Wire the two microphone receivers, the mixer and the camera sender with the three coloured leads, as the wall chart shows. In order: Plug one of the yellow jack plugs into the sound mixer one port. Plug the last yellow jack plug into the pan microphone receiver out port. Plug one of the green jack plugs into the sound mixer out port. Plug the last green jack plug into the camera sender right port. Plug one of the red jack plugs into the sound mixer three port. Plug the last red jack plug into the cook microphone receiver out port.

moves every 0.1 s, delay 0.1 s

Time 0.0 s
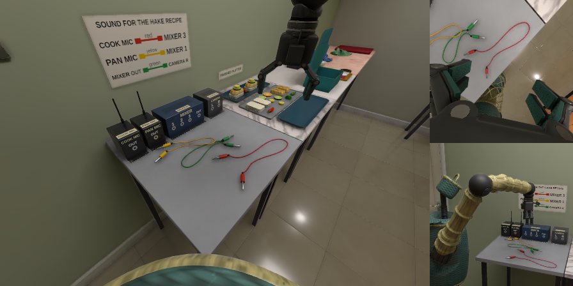C541 R553545362500600500594500465112e614467260

hold
B500500504
R500500500 B500500516
B500500532
R497500502 B500500546
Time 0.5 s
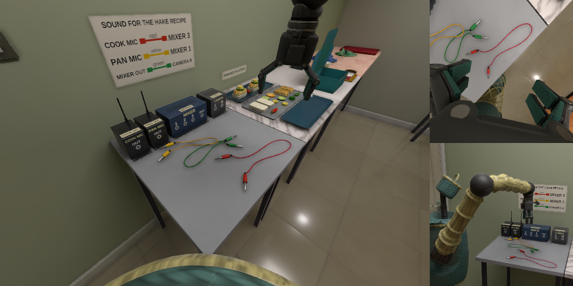C541 R553545362500600500594500465112e614468261

B500500557
B500500565
R499500500 B500500570
B500500571
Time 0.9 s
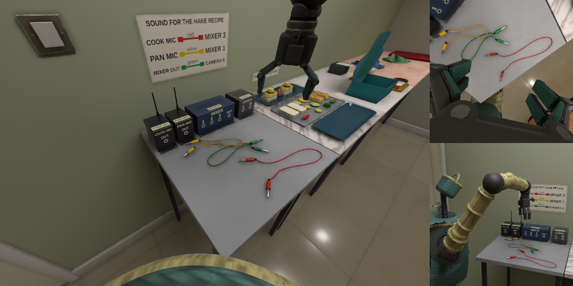C541 R552545362500600500594500465112e614467261

B500500568
B500500562
B500500552
B500500538
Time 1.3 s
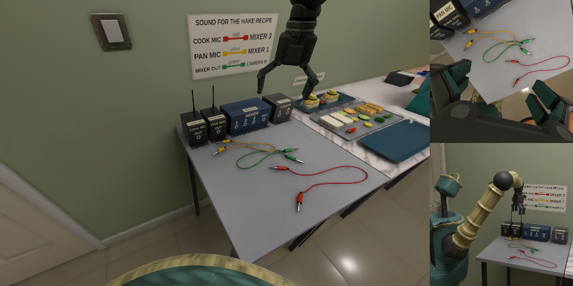C541 R552545362500600500594500465112e614467261

R501500499 B500500523
hold
R502499498
hold
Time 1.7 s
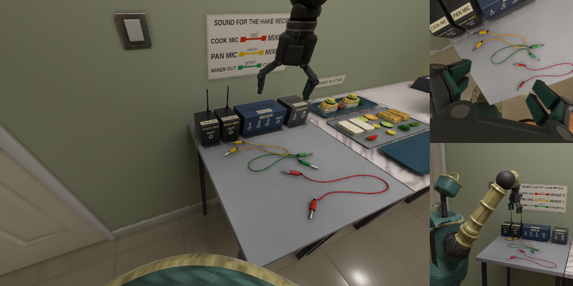C541 R553545362500600500594500465112e614467260

hold
hold
R496510505500492500460
R494520510500483499460
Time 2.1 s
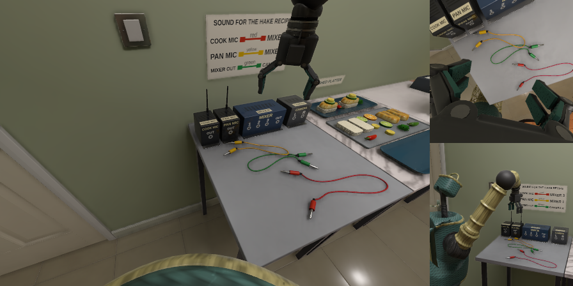C541 R552547363500600500595500470107e615468262

R492529516500475498460
R490533519500469498460e506522533
R489533518500466498468e508525534
R490532517500465498500e507524531
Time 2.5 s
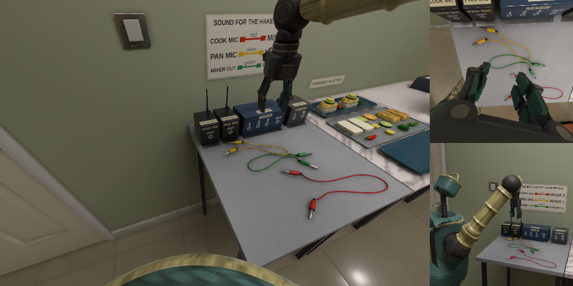C541 R548560370503600500599497513034e617477275

R490530516501465499500e506523528
R490530515501465499500e506524526
R491529515501465498500e506524525
R492529515502465499500e506524524
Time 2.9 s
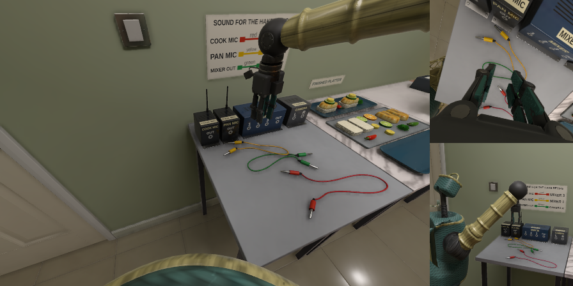C541 R544573377505600503578494562035e619487287

R491529515502466499500e506525522
R491530515502466499500e505527522
R490531517502465499500e505528522
R489532518502465500500e505529522
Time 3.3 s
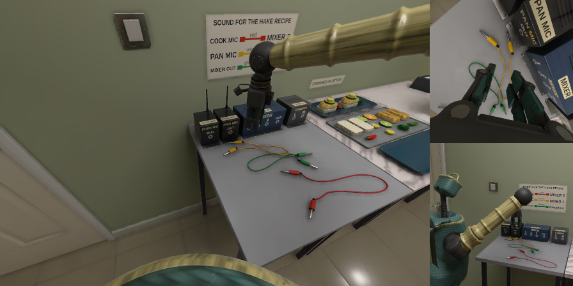C541 R540586384504600508537492593035e621499297

R488535518502466500500e504531523
R489536518503468500500e502531522
R490531516502478500500e499525518
R493522512501490500500
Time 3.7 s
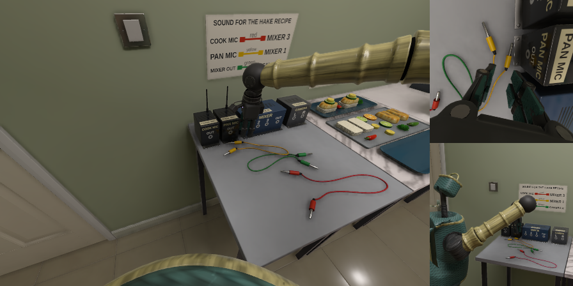C541 R536601391500599511493489599035e621511307

R496511506501497501500
hold
hold
hold
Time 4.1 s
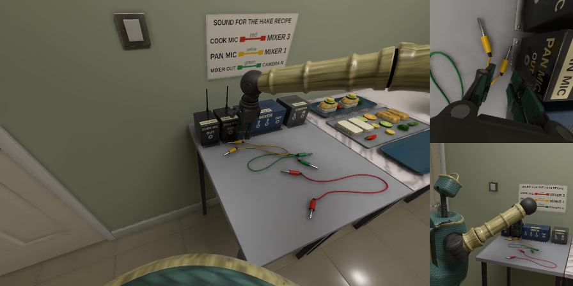C541 R535604393498599511490488599035e621513308

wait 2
R499500500
hold
R499499500
R499499500
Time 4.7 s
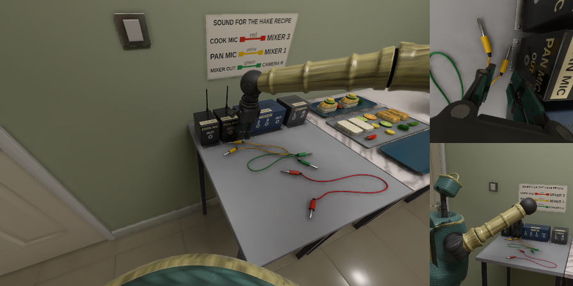C541 R535604393499599511490488599035e621513308

hold
hold
R499510501500500499494
R499520503
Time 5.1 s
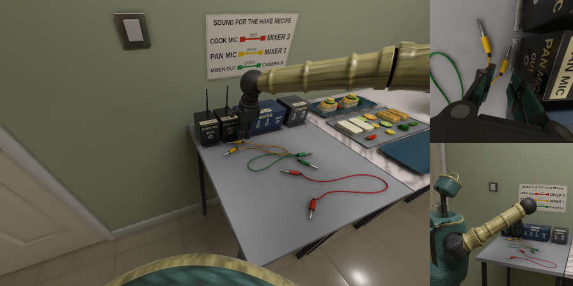C541 R534606393499599512490488599034e620514309

R499526504e499513509
R500524503500499500500
R500519502
R499513501
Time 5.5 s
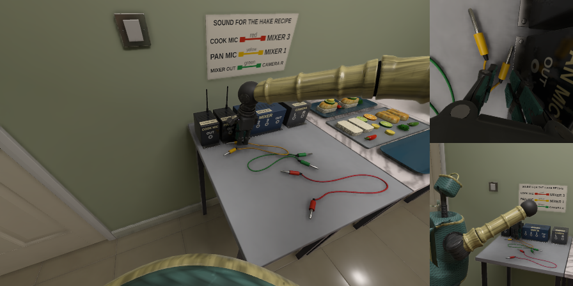C541 R534616394499599511489489599029e619519312

R499507500
hold
hold
R500500500500500500471
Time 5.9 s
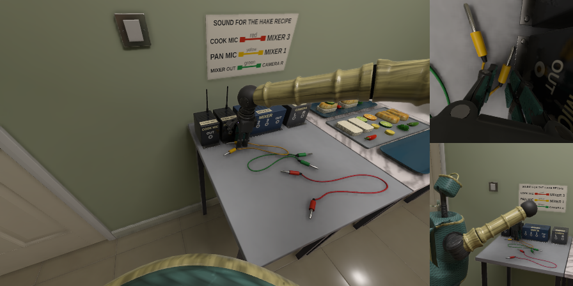C541 R534618395499599511489489599029e619519313

hold
hold
hold
hold
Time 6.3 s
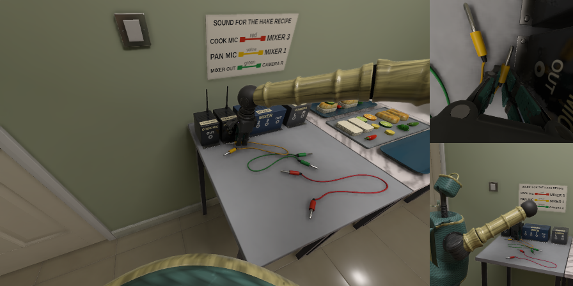C541 R534618395499599511489489599014e619519313

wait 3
R502491495
R504483489500501500500
R505479487499507500500e506487488
R506481488499513500500e503487490
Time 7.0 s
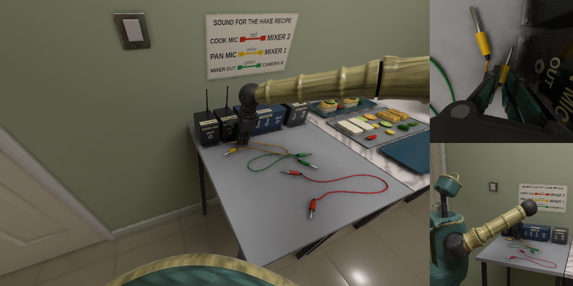C541 R535613392499599512491488599014e621515309

R506485491498517500500e500486491
R506488493498520500500e497486493
R508491493498522499500e497488494
R509492494498522500500
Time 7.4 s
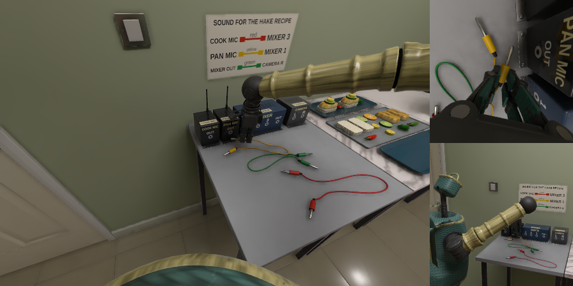C541 R538607388502600509518491598014e621509306

R510494495498522500500
R510495496498522500500
R510496496498522501500e500493494
R511498497498522501500e502496495
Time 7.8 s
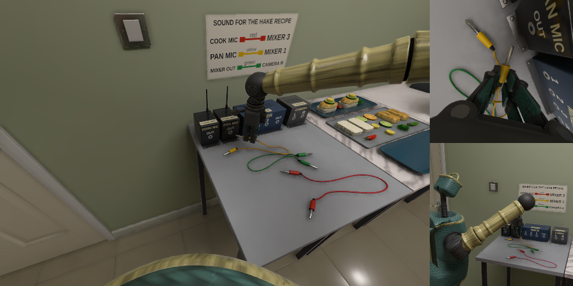C541 R543604386504600505550494586014e620505303

R513499498498522501500e502495495
R512499498498522501500e502494495
R512500498498521501500e502495495
R512502500499521501500e502497495
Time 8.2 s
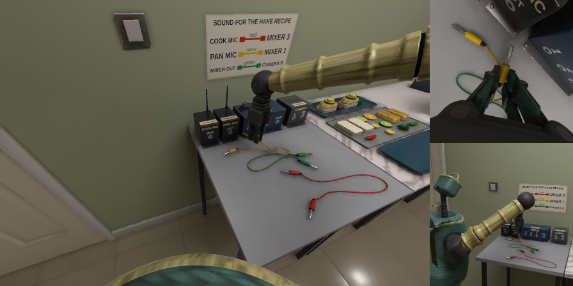C541 R548604385503600501576497565014e621503300

R512503504499522501500e501498497
R511505507499521501500e499500501
R505506512499515501500
R499508513500508500500
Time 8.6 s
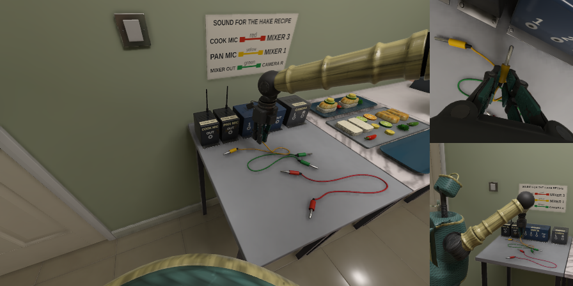C541 R553606387501600499592499539014e621503301

R498505509500503500500
hold
R500499500501500500500
hold
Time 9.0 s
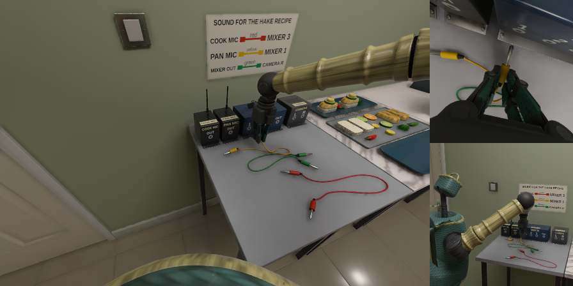C541 R552608390501600498594500535014e619504302

R499500500
hold
hold
R499499501
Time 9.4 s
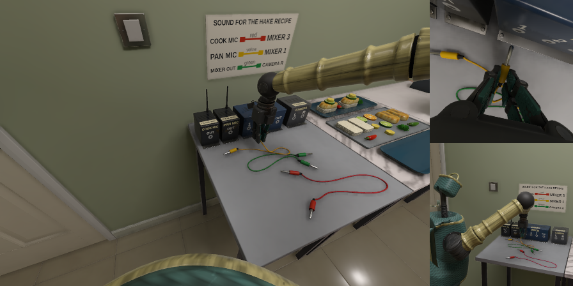C541 R552608390501600499594499535014e619503302

R498500503499500500500
R498500505
R498500505
R498499505
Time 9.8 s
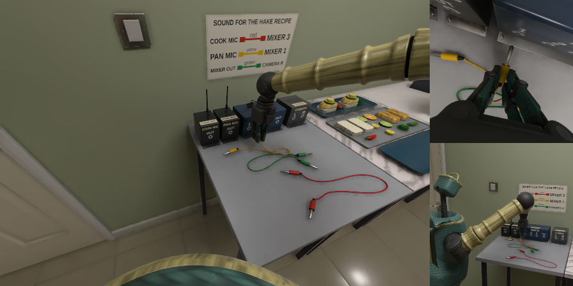C541 R552608391501600498594500535014e618504304

R498499504
R498499505
R498500505
R498500505
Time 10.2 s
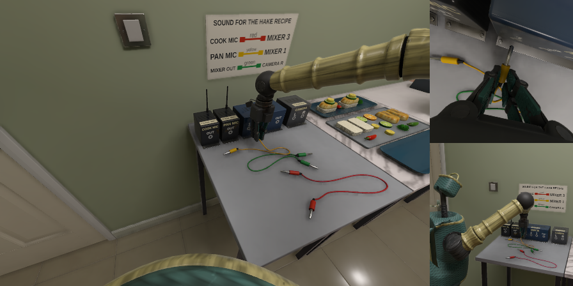C541 R551608394501600498594500535014e617505305

R497500505
R497500505
R498500505
R498500505
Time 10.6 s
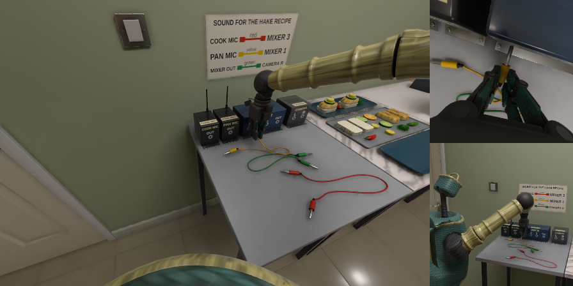C541 R550608396501600498594500535014e615505307

R497500506
R495500506
R496500505
R496500504
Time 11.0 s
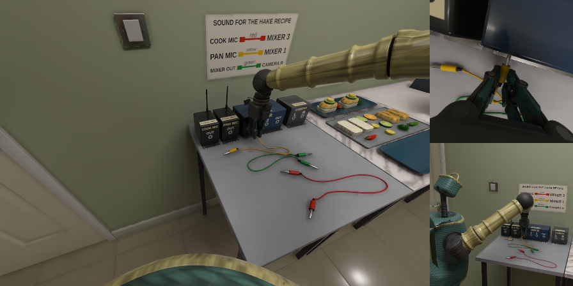C541 R549608398501600498594500534014e613506308

R496500505e500506504
R496500506
R496500507
R496500506
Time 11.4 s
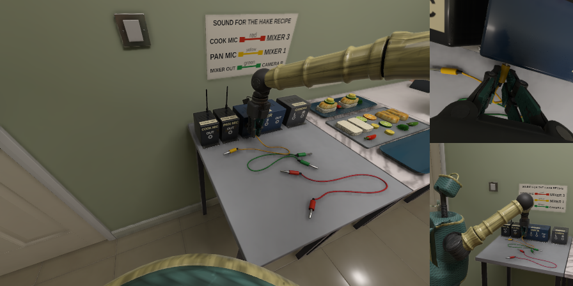C541 R549607400501600498594500534014e612507310

R495500506
R495501508
R495501509
R494500511
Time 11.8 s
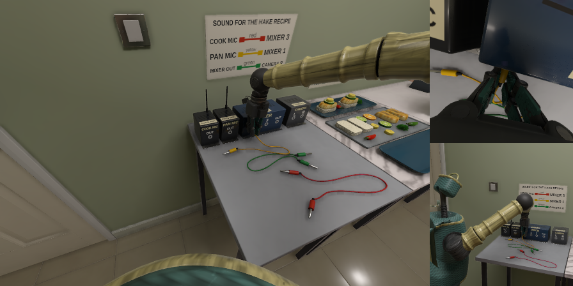C540 R548607402502600497594499534014e611508311

R494500512
R493500512
R493500512
R499501501500500500500
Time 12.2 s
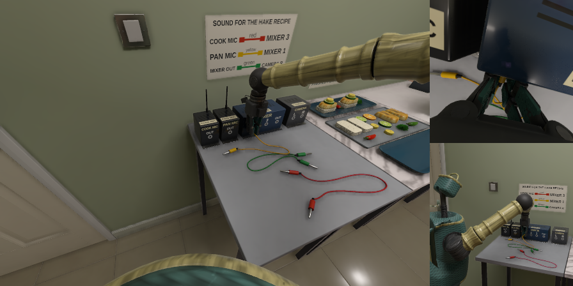C540 R547607404502600497594499534014e609509313

hold
hold
R498500498500499500500
R499500498
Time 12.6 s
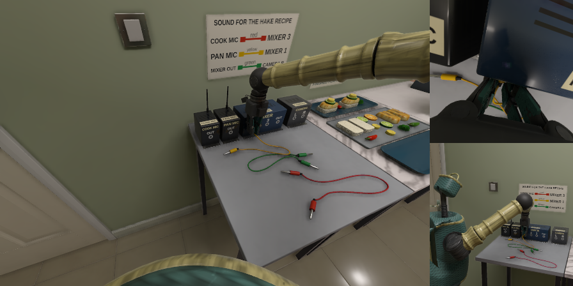C541 R548607403502600498594499533014e610508311

R500500498
R500500498500499501500
R499500498
hold
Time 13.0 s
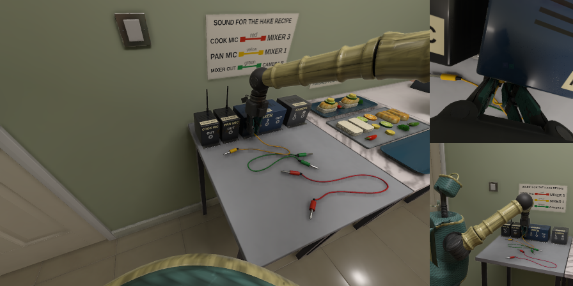C541 R548608403501600498594500534014e611508311

hold
R500499499500500500500
hold
hold
hold
R500499500
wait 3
R500500500500500500521
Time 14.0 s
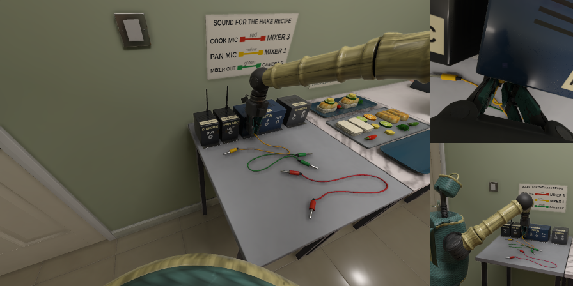C541 R548608403501600498594500534014e611508311

hold
hold
hold
R500498498
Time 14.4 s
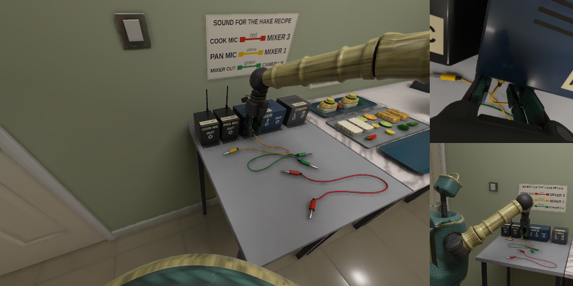C541 R548608403501600498594500534035e611508311

R502491491500499500500
R503485484500497500500
R502484481500488500500
R498487482500478500500e514498490
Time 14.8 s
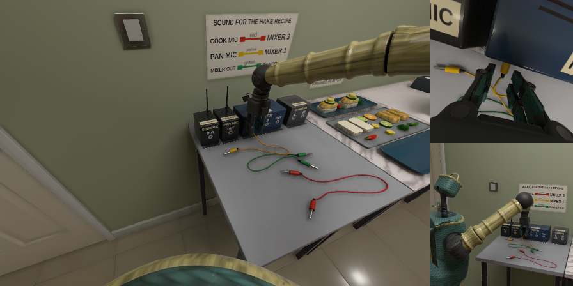C541 R549603398501600498591500541035e614504307

R493493485500472500500e512504495
R489498487499471500500e508506499
R486500489499471500500e505508502
R485502491500470501500e505509503
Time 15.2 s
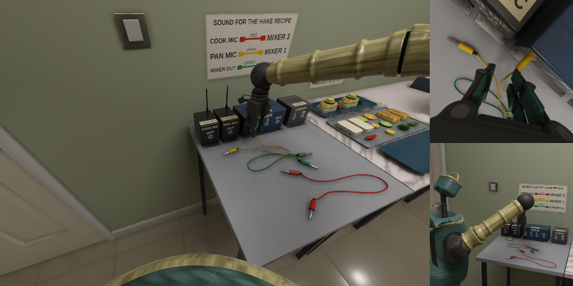C541 R544601392502600499565500576035e618506305

R487503492500470501500e505510504
R487503492500470501500e504510505
R487504492500471500500e503510505
R485504493500471500500e502511506
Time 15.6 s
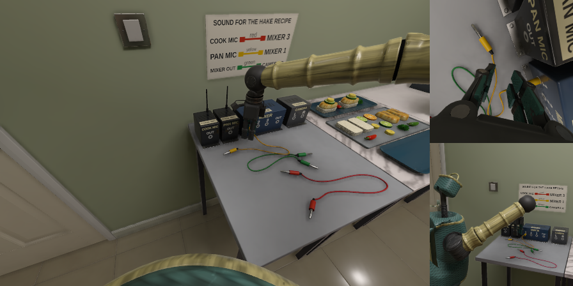C541 R539602388501600499526500597035e619511307

R485504493500470501500e501511506
R485504493499470501500e501511506
R486505492499471500500e500511507
R485505492500471500500e499510507
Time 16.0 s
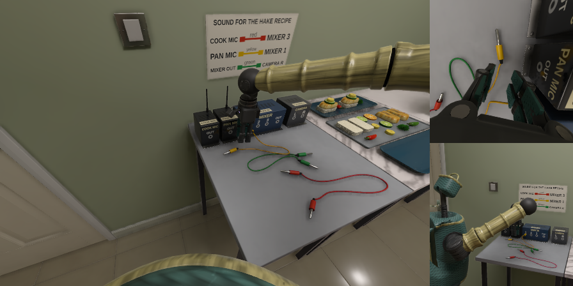C541 R532604385501600499481501598035e620515310

R483505492500473501500e499510507
R485504493500477501500e498509506
R492502496500487500500e498505504
hold
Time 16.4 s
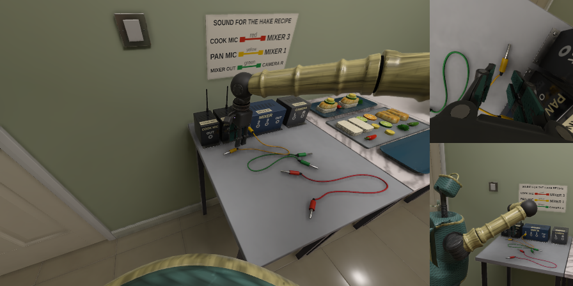C541 R527606383501600500450501587035e619518312

hold
hold
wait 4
R500510500
R500520499
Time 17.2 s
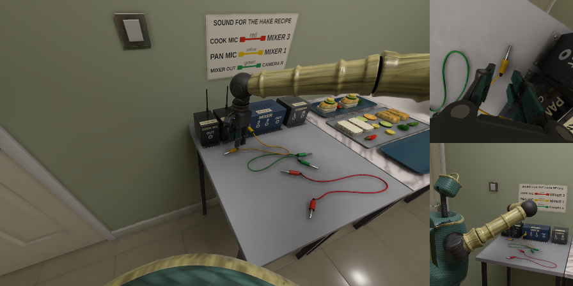C541 R527606383501600500451501587035e619519313

R499524499
R499521500e501511505
R499517500
R500513500
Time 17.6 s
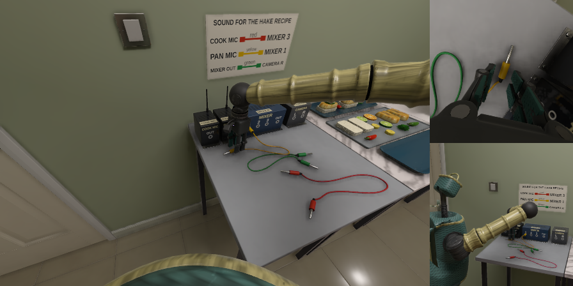C541 R527616383501600499451501587035e619523315

R500507499
hold
hold
R499501500499500500464
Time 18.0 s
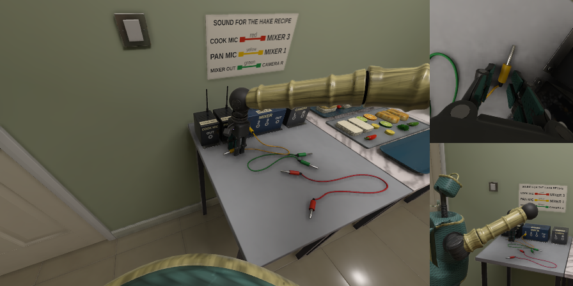C541 R527618383501600500451500587036e619524315

hold
hold
hold
hold
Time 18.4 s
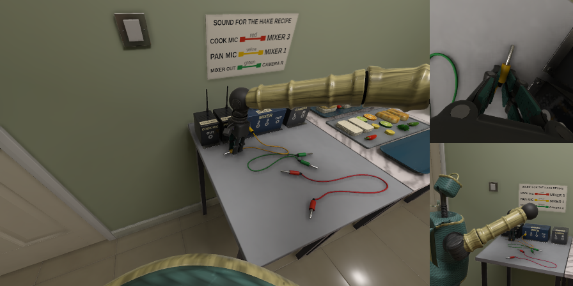C541 R527618383500600499451501587014e619524315

hold
R501492498
R501483497500501500500
R501480497501510500500e502488493
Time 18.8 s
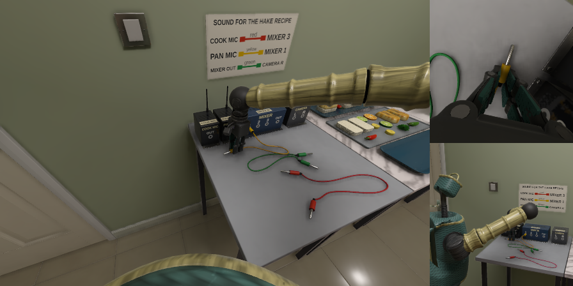C541 R527615382501600499451501587014e619522314

R501484497500521500500e500487493
R502487498500526500500e497485493
R501488498500528500500e496484493
R501489497500528500500e496484493
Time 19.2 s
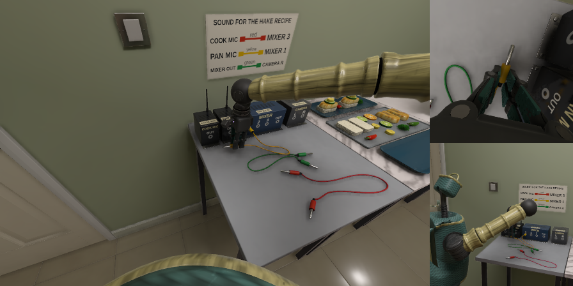C541 R528609381500600499485501599014e618515311

R502490497500528499500e495483493
R502491497500528499500e495484493
R501490497500528500500e495483492
R502491496500528500500e495483492
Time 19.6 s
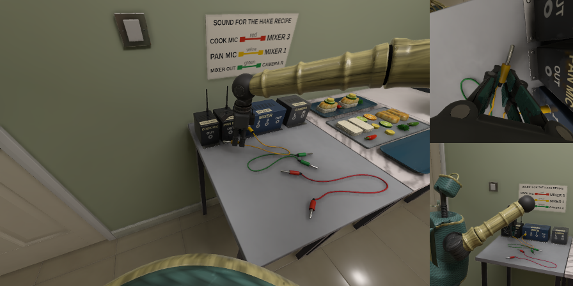C541 R528605379500600500527500596014e616508308

R503492495500528500500e496484491
R503495494500528500500e496484490
R504498493500528499500e495484491
R504501494500528499500e494486493
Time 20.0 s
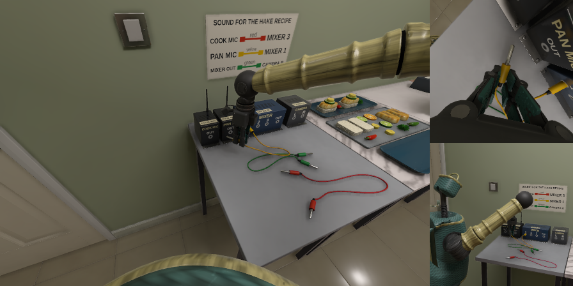C541 R530602377501600500565500576014e614501304

R502506498500528500500e492489496
R500508503500528500500e488491500
R498509507500527500500e485493503
R497510510500519500500e486498507
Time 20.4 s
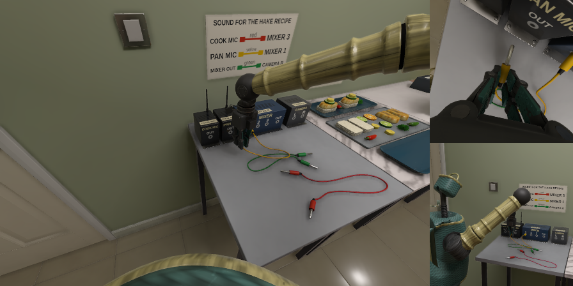C541 R530606378500600499590500543014e609497304

R496510510500510500500e490503508
R498507506
hold
hold
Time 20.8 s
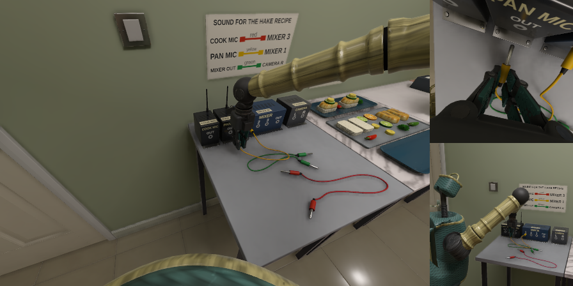C541 R529609380500600499594500535014e607498306

hold
hold
R498499505
R497498508
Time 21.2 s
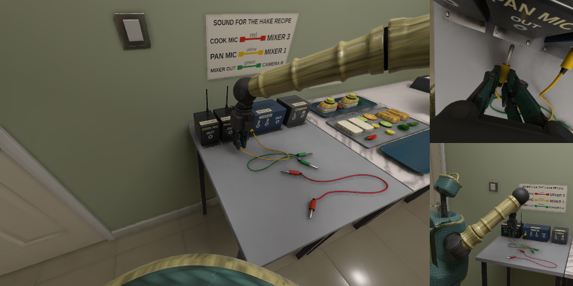C541 R529608381500600499594500535014e606498306

R496499509499501499500
R496500509
R497499509500500500500
R497499508
